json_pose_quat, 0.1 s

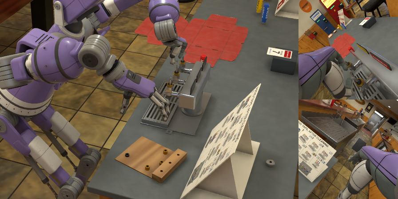R 523 -453 424, 12 7 -99, 98 12 12, 96, tips 15 -12 123, 21 106 124, 4 106 125, -13 107 122. L 467 183 229, -4 10 -99, -20 -98 -9, 13, tips 17 -27 107, 17 -66 108, 7 -44 74, -10 -40 66. Base. Camera 828 -1510 1212, -22 80 -56, 96 29 4
{"right": {"position": [0.523, -0.453, 0.424], "rotation": [0.020, 0.658, 0.750, 0.065], "gripper": 0.096, "thumb": [0.015, -0.012, 0.123], "index": [0.021, 0.106, 0.124], "middle": [0.004, 0.106, 0.125], "ring": [-0.013, 0.107, 0.122]}, "left": {"position": [0.467, 0.183, 0.229], "rotation": [0.047, -0.994, 0.098, 0.026], "gripper": 0.013, "thumb": [0.017, -0.027, 0.107], "index": [0.017, -0.066, 0.108], "middle": [0.007, -0.044, 0.074], "ring": [-0.010, -0.040, 0.066]}, "base": [0.000, 0.000, 0.000]}

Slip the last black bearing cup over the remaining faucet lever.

{"left": {"position": [0.460, 0.152, 0.242], "rotation": [0.049, -0.980, 0.193, 0.021], "index": [0.017, -0.067, 0.108], "middle": [0.007, -0.044, 0.073]}}
